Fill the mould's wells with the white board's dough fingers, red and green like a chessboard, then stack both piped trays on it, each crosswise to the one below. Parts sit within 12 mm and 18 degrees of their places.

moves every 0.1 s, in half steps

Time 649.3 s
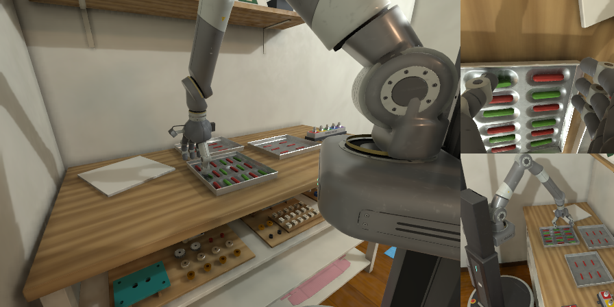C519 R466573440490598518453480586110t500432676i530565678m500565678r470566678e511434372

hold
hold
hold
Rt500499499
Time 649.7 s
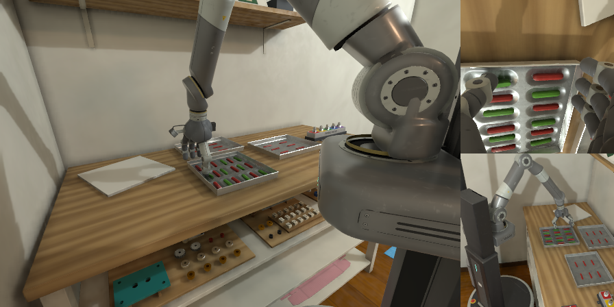C519 R466573440490598518453479586110t500432676i530565678m500565678r470566678e511433371

hold
hold
R498496500t500500501
R496494497t500500501
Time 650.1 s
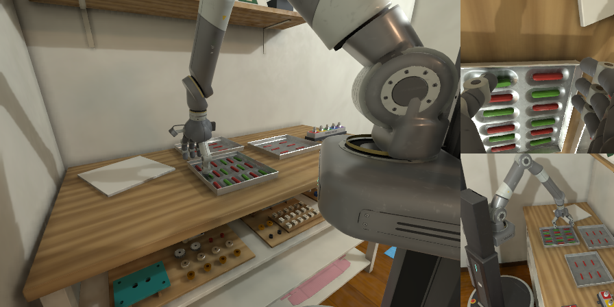C519 R466573440490598518453479586110t500432676i530565678m500565678r470566678e511433371

hold
R500498500
hold
hold
R504502503
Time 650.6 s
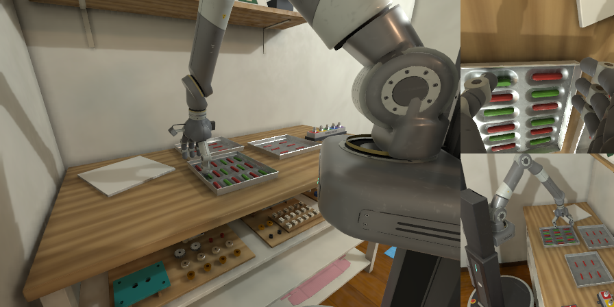C519 R466572440490598519453479586110t500432676i530565678m500565678r470566678e511433371

R507506503
R507508503
R502506500
R498506500
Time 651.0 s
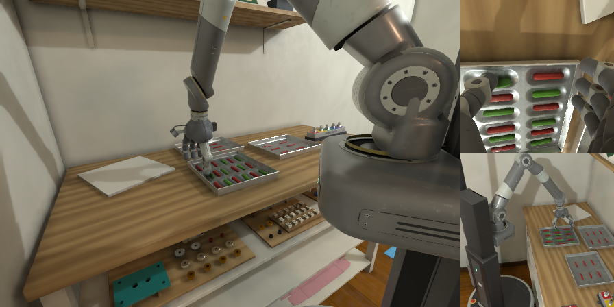C519 R467573440490598518453479586110t500432676i530565678m500565678r470566678e511433372

R496506497
R494506497
R494508497
R493508497
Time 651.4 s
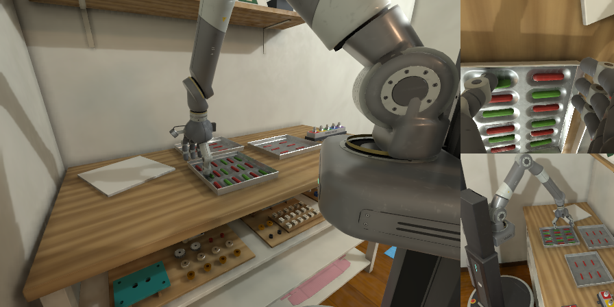C519 R466574440491598518452480586110t500432676i530565678m500565678r470566678e511434372

R493506497t500501500
R493502497
R494498497
R496498497
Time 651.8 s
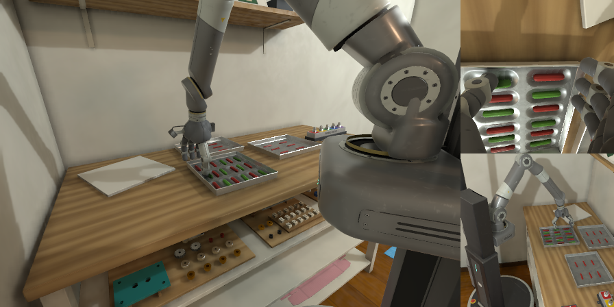C519 R465574440491598518452480586110t500432676i530565678m500565678r470566678e510434372

hold
hold
Rt500500499
R498500500
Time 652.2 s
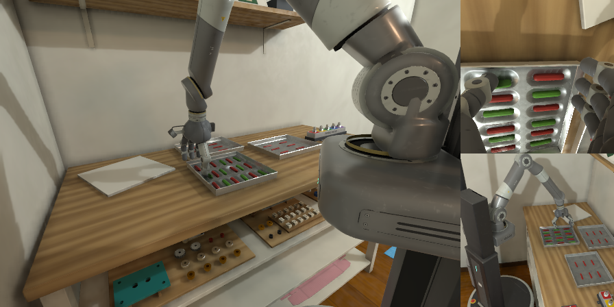C519 R465574440490598518453479586110t500433676i530565678m500565678r470566678e510434371

R496500499
R494498497
R496494497
R502490500
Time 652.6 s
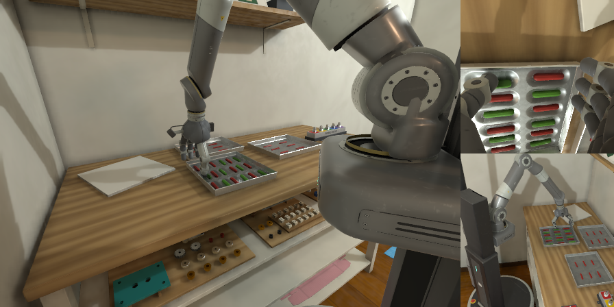C519 R464573439490598518453479586109t500433675i530565678m500565678r470566678e510434371

R507490503t500499501
R509494506
hold
R502498502
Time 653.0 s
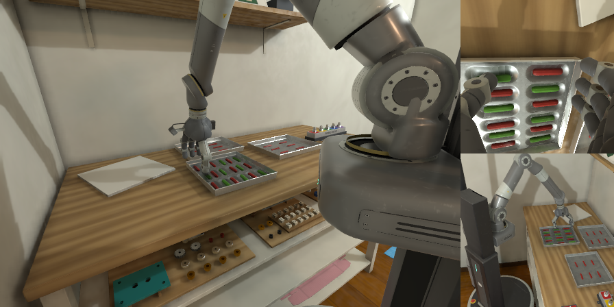C519 R466572440490598518453479586111t500432676i530565678m500565678r470566678e512433371

R502498500
hold
R500502500
R498506500
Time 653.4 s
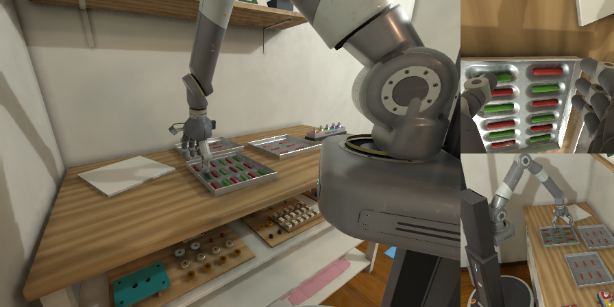C519 R466572440490598518453479586111t500432676i530565678m500565678r470566678e512433371

R500508500
R500508500
R500508500t500501500
R498508500
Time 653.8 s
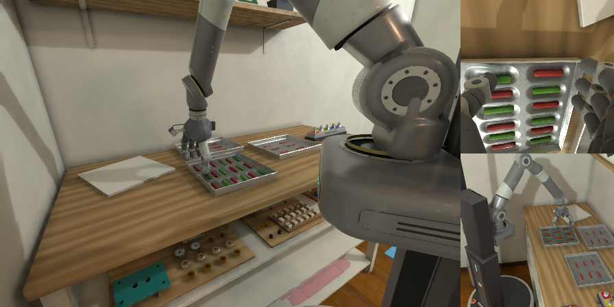C519 R466573440491598518453480586110t500432676i530565678m500565678r470566678e511433371

R496508497
R496506497
R496506497
R494502497
